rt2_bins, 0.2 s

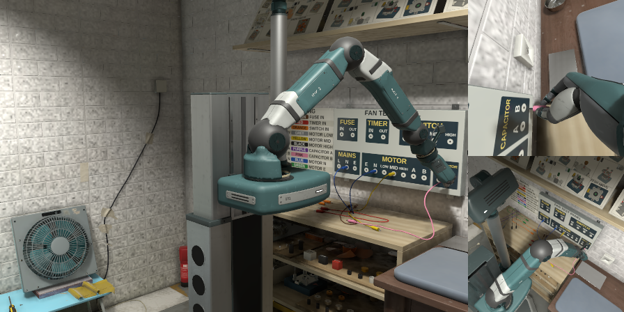R 289 634 173, -27 83 -50, 73 -16 -66, 1, tips 16 35 124, 16 57 126, 6 45 64. Base. Camera 855 -847 457, -74 66 -14, 67 74 -1

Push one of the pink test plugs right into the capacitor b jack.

0 128 132 122 127 127 128 255 128 128 128 128 128 128 128 128 128 128 128 128
